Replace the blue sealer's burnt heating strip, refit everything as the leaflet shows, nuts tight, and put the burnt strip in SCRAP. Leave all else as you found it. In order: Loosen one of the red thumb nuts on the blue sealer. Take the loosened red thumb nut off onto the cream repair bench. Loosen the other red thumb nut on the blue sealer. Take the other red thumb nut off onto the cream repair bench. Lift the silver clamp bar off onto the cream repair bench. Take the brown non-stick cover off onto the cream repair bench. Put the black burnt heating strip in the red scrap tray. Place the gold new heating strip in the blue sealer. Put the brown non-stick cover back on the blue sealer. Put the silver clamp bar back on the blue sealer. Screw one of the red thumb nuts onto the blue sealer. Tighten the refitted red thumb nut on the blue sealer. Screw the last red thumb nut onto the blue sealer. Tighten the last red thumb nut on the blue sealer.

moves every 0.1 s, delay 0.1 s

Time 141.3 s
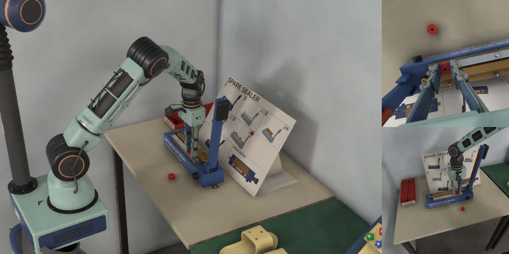C530 R502774684499600500463500593024e470656618

R501500500500553500500
R501500500500552499500e488496509
R501500500500553499500
R501500500500554500500
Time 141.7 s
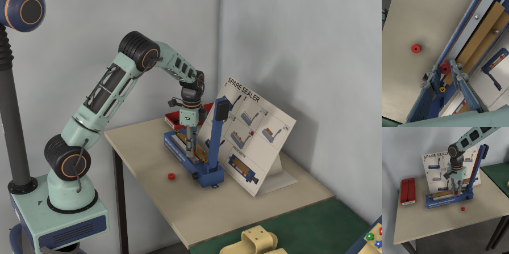C530 R502774684499600500532500595024e464654623

R501500500500554500500
R501500500500553500500
R500500500500553500500
R500500500500553500500e490498509
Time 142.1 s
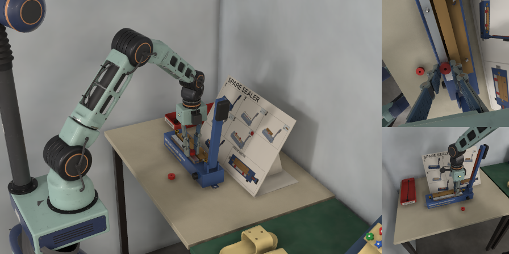C530 R502774684499600500595500531024e458653628

R500500500500553500500
R500500500500540500500
R500499500500520500500
hold
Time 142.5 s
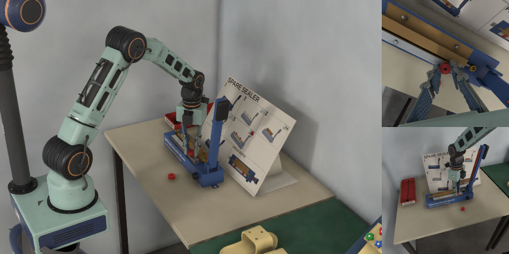C530 R502774684500600500593500464024e454652632

hold
hold
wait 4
R500498500500500500513
hold
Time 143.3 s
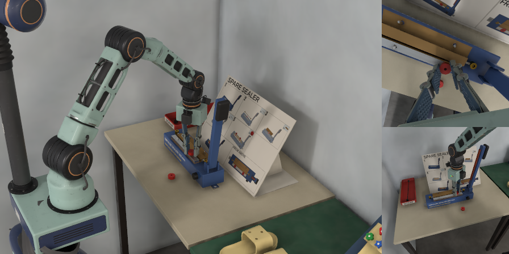C530 R502774684500600500589500455024e454652632

hold
hold
R500501500500488500500
R500501500500466500500
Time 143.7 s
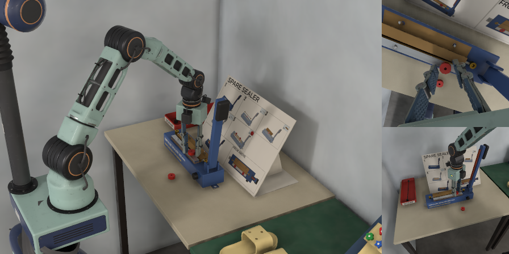C530 R502774684500600500589500455037e453652632

R500501499500451500500
R500500500500447500500
R500500500500447500500
R500500500500447500500
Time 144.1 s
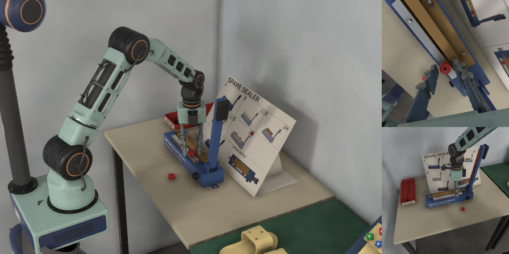C530 R502774684500600500600500508037e457652629

R500500500500446500500
R500500500500447499500
R500500500500447499500
R500500500499447500500e514505488
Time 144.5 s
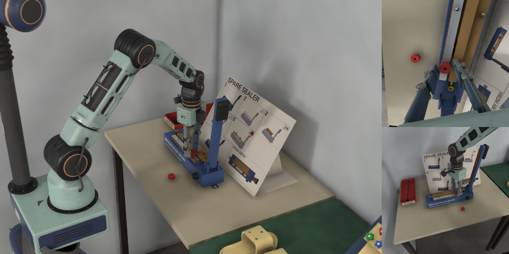C530 R502774684500600500562500578037e462653625

R500500500499447500500
R501500500500447500500
R500500500500447500500
R500500500500447500500
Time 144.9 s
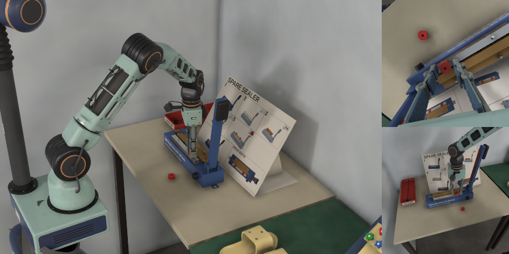C530 R502774684500600500476500597037e467655620

R500500500500447500500e515508488
R500500500499446500500
R501500500499447500500
R500500500500447500500
